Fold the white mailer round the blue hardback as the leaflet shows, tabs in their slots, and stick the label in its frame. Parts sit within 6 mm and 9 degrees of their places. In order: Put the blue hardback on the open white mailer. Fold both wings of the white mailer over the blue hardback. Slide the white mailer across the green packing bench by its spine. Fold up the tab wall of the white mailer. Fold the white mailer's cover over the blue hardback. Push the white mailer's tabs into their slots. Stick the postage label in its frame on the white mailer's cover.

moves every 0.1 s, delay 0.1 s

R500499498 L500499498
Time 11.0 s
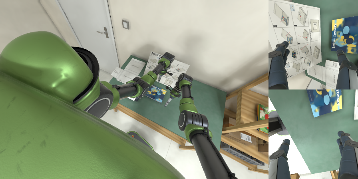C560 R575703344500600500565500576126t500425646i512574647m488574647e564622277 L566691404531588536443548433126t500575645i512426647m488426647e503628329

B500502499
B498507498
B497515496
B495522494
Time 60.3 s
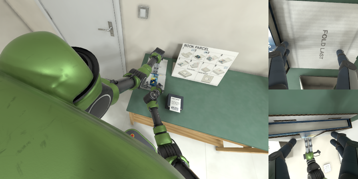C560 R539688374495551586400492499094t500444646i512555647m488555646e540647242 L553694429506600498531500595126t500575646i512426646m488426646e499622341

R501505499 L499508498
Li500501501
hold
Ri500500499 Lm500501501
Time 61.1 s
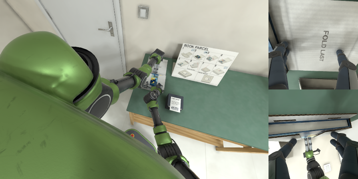C560 R539688375495551586400492499093t500445646i512555646m488555646e540647243 L554696429506600498530500595126t500575646i512425646m488425647e500621342

R500505497 L496510489502499505500
R499504495499499501500i500501500 L494510486501499505500i500503502
R496504490i500501501 L490510482
R493504485499498501500t500502501 L486510479501498501500
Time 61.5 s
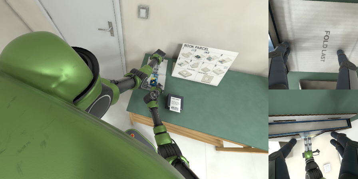C560 R538688374495551586400491499093t500445646i512555646m488555646e540647242 L553696427501600499530501595126t500577645i512427647m488427647e501621340

R490504480 L482510476501497500500t500497501
R489504477499498501500t500501500 L478510474501497500500t500497501i500497499m500499499
R488505475499497501500t500501500 L477511472501497500500i500495498
R487505474498497501500 L476510472502497500500t500497501i500494498
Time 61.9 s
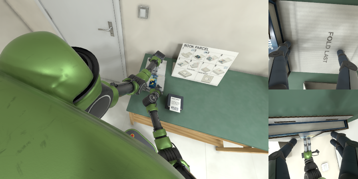C560 R535688369493551586400491496093t500445646i512555647m488555646e540649237 L549695422500600499528501596126t500576645i512431649m488428647e497629334

R487504474498497501500t500499500 L475510471502497500500i500493497m500498499
R487504474499497501500 L475510471501497500500i500493497m500498499
R487505474499497501500i500500499 L476510471501497500500i500492497m500498499
R487505475499497501500 L476509471501497500500i500491497
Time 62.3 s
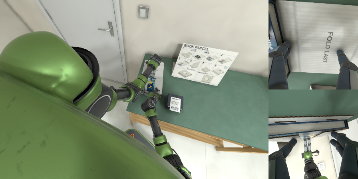C560 R530688360489551585401491492093t500445646i512556647m488555646e541651228 L542696414500600499524501597126t500575645i512430648m488427647e490638325

R489505477t500499499 L478509473501497500500t500497501
R490505480499498501500t500499500i500501500 L480509475i500490496m500497499
R492504483499498501500 L483509480501499500500i500489496
R494504487t500498500 L486509483501499500500t500498501i500489495
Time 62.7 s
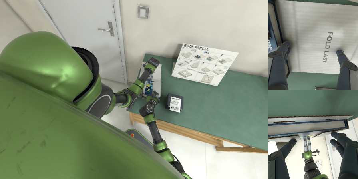C560 R526688353486551585401491489094t500444645i512555646m488555646e543652222 L536695407500600499520501598126t500575645i512430648m488426646e485643317

R497504492 L490509488i500488495m500498500
L493509491t500499501
Li500488495
Lt500499501i500487494
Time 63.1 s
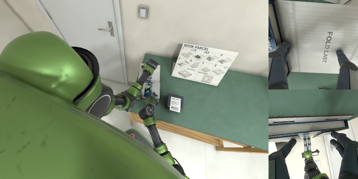C560 R524688350485551585401491487094t500444645i512555646m488555646e543653219 L533696404500600500518500598126t500574646i512429648m488426647e483645314

hold
Li500486494
L495509492t500499501
R501505499t500498500 L493509490i500485494m500499499
L492510489t500500501
L493510489t500499500i500483493
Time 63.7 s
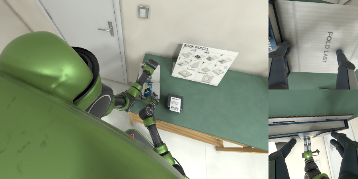C560 R524688349485551585401491487094t500444645i512556646m488555646e543653219 L533695403501600500518500598126t500575646i512430648m488426647e483645313

R501506500 L496508492t500500499i500483492
R501507500498501501500 L499506496i500483492
R501508500 L501503499i500482491
R501510500i500499501 L502497500t500496499i500490495m500505500
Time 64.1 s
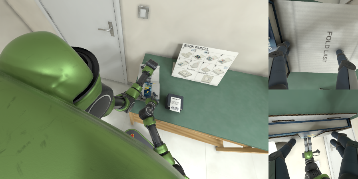C560 R524688349485551585401491488096t500443645i512557646m488555646e543653219 L532695403500600500518500598126t500575646i512428648m488425646e482646313

R501512500i500498501 L502489504t500488500i500496498m500514501
R501514499 L503481509t500488500i500503501m500514501
Rt500501500 L503480515500500500500t500491500
L502484519499500500500t500490502i500516504m500507502
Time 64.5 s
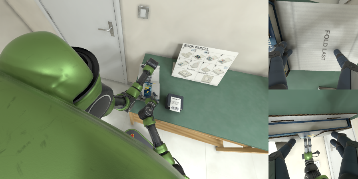C560 R524688350485551585401492488097t500442645i512556647m488555646e543653219 L533693404500600500519500598118t500565646i512423645m488436647e483645315

L502490522499499500500t500498500i500505501m500502500
R502514499 L503494524498499500500t500499499i500510499m500502499
Rt500502501i500498500 L503496525t500501499i500508499
L504497525498499500500i500506500m500499500
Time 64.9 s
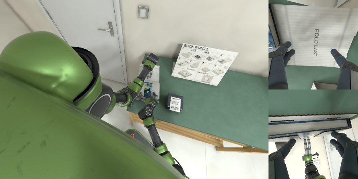C560 R524688350485550585401492488097t500442645i512556647m488555646e543653219 L534688411500600499518501598105t500559646i512433648m488442647e486641321

L503497525t500486501i500506502m500510501
Rt500503501i500497501 L503497525499498500500t500500499i500502500m500501500
L503497525499498501500t500495500i500504500m500505500
Ri500496501 L503497525t500507499i500501498m500495499
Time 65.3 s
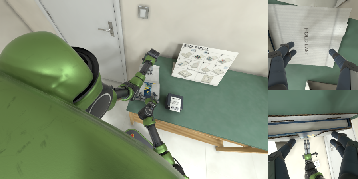C560 R524688350486550585401492488097t500442645i512557646m488555646e543653219 L535687420500600497517503598091t500552646i512441648m488447647e489636329

L504497525499499500500i500500499
Rt500503501 L503497523499499500500
Ri500495501 L502498516499499500500t500502500i500499500
L501499509
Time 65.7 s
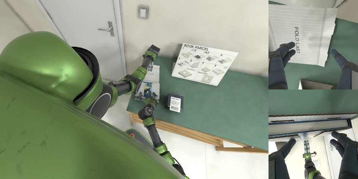C560 R524688350486550585401492488096t500442645i512557646m488555646e543653219 L536686428499600495515505599099t500558645i512443647m488442647e493629338

Rt500504501
hold
Ri500494501
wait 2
Rt500505501
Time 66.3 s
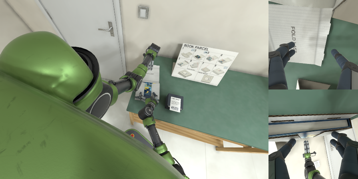C560 R524688350486550585401492488096t500442645i512557646m488555646e543653219 L537686430499600495515505599100t500559645i512442647m488442646e494626340

Rt500505502i500493502
L500501501
hold
Rt500505501
Rt500504500i500496500m500498500
Rt500508501i500494501m500494501
Rt500512501i500490501m500491501
Rt500510501i500491501m500494501 L499502500
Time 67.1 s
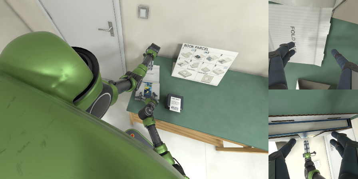C560 R524688350486550585401492488095t500443646i512557647m488553647e543653219 L537686431499600495515505599100t500559645i512442647m488442646e494626340

R501516500t500508501i500493501m500499500 L498509500
R501517500t500506501i500494501m500503500 L497518499500499500500
Rt500504500i500495500m500504499 L496524498
Rt500503500m500504499 L496526498
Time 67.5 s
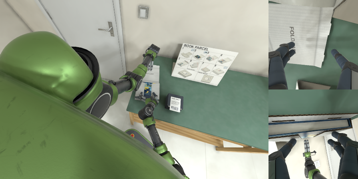C560 R524688350486550585401492488092t500444646i512557646m488549647e543653220 L536689431499600495514505599100t500559645i512442647m488442646e493626340

Ri500496501m500503500 L496520496500499500500
Rt500502501i500497501m500503500 L497513493499499500500
L498505491497500500500
L498503489493500501500
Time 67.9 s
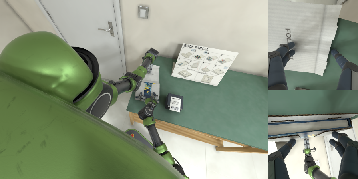C560 R524688350486550585401492488095t500443645i512557646m488553647e543653220 L535695430499600495513505599101t500560645i512442647m488442646e493627340

Rt500502501m500501500 L498501490490500501500
L498500492488500502500t500495501
Ri500498501 L498499494487500502500t500493502
L498498495486500502500t500491502
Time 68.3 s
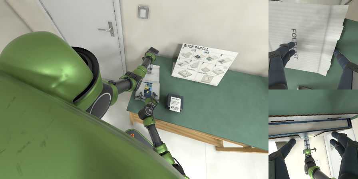C560 R524688350486550586401492488096t500443645i512557646m488554647e543653220 L535695427499599488513512598106t500565644i512442647m488442646e494626341

Rt500502501 L498497495488500502500t500489502
Rm500501500 L499497494491500501500t500487503
L499497493t500485503
L498497491t500483503
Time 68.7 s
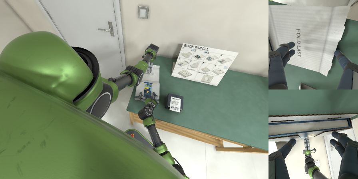C560 R524688350486550585401492488096t500443645i512557646m488554647e543653219 L535692426497597477513523596108t500567644i512442647m488442646e495619346

L498498491498500501500t500481503
Lt500479504
Lt500478504
Lt500476504
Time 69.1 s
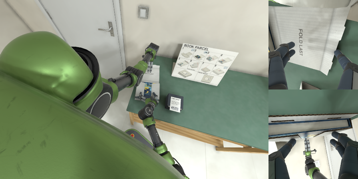C560 R524688350486550585401492488096t500443645i512557646m488555647e543653219 L534691425497597477513523596108t500567644i512442647m488442646e495621345

Lt500475503
Lt500474503
Lt500473503
Lt500472503
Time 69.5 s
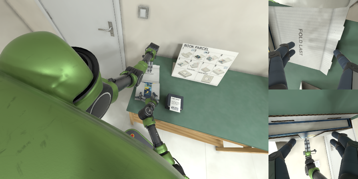C560 R524688350486550585401492488096t500443645i512557646m488555647e543653219 L535690425497597477513523596106t500565644i512442647m488442646e495621345

Lt500472503
L498502489t500471502
L498499486t500471502
L498499486t500471502
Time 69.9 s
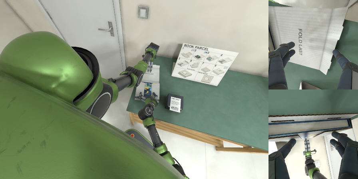C560 R524688350486550585401492488096t500443645i512557646m488555647e543653219 L535690426497597478513522597104t500563645i512442647m488442646e495621345

L499501490497500501500t500478501
L500505497502500500500
L501509505507500499500
L501513510511500498500
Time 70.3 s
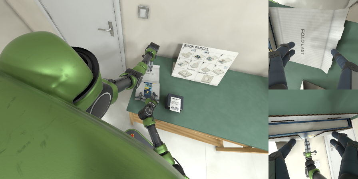C560 R524688350486550585401492488096t500443645i512557646m488555647e543653219 L534689425497598479513521597099t500558646i512442647m488442646e494623343

L502516512511500498500t500482501
L501517508509500499500t500488501
L501516503t500494501
L500512497500500500500t500501500
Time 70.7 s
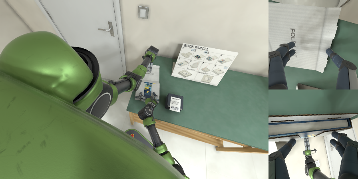C560 R524688350486550585401492488096t500443645i512557646m488555647e543653220 L535693429500600493513507599084t500543647i512442647m488442646e493626340

L499508492495500501500t500505500
L498504490491500501500t500507500
L498500490487501502500t500508500
L499499491486500502500t500507499
